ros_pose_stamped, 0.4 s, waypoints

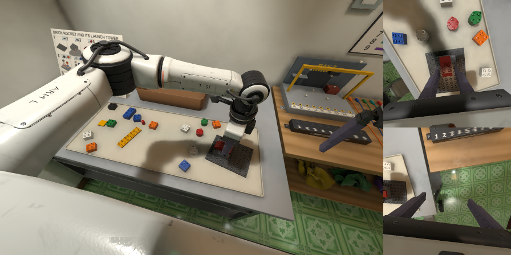R 400 -359 168, 0 0 -100, -29 -96 0, 128. L 429 -49 51, 0 0 -100, 97 -22 0, 44. Base. Head 14 52. Camera 143 19 495, 60 15 -78, 25 -97 0
right_pose: {position: {x: 0.4000, y: -0.3593, z: 0.1675}, orientation: {x: 0.989, y: -0.149, z: 0.000, w: 0.001}}
right_gripper: {position: 0.1280}
left_pose: {position: {x: 0.4290, y: -0.0494, z: 0.0515}, orientation: {x: -0.782, y: -0.624, z: 0.002, w: 0.002}}
left_gripper: {position: 0.0445}
base: {forward: 0.0000, left: 0.0000, turn_left: 0.000}
head: {pan: 0.250, tilt: 0.900}

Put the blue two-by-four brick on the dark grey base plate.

right_pose: {position: {x: 0.4000, y: -0.3590, z: 0.1673}, orientation: {x: 0.989, y: -0.149, z: 0.000, w: 0.002}}
left_pose: {position: {x: 0.4578, y: 0.0926, z: 0.0744}, orientation: {x: -0.770, y: -0.638, z: -0.001, w: 0.001}}
left_gripper: {position: 0.0805}
